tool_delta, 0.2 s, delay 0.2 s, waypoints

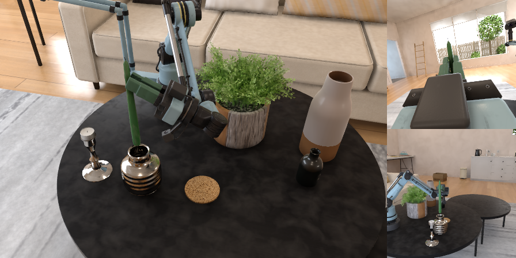R -136 397 650, -87 -47 13, 15 0 99, 13. Camera 1159, 0 63 77, 100 0 0

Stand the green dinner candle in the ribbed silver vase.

R465500482501500499487
